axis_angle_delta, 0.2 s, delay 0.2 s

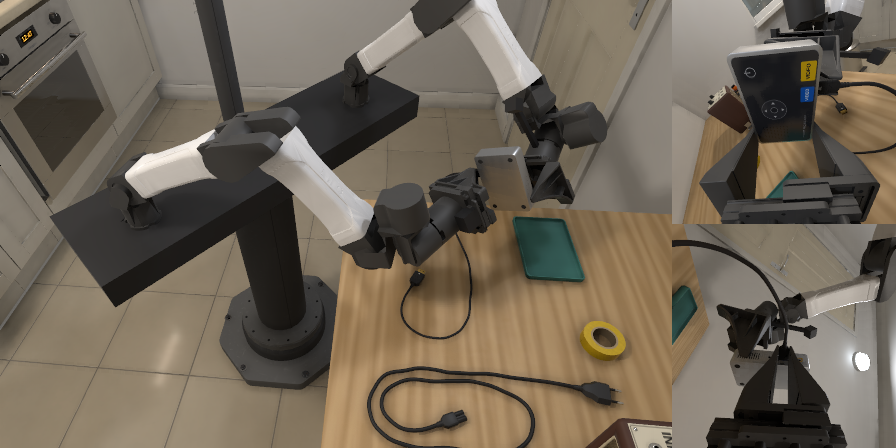R 508 115 180, 7 98 17, -47 -12 87, 14. L 577 144 161, 28 -92 -27, -88 -13 -47, 70. Camera 780 -448 681, -51 47 -72, 69 72 -2

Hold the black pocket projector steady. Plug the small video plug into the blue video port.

right position: 0.1 0.0 -0.3; rotation: -0.11 0.71 -0.69 0.9; gripper: 0.4
left position: 0.1 0.0 -0.2; rotation: 0.73 -0.61 0.30 1.4; gripper: 5.9
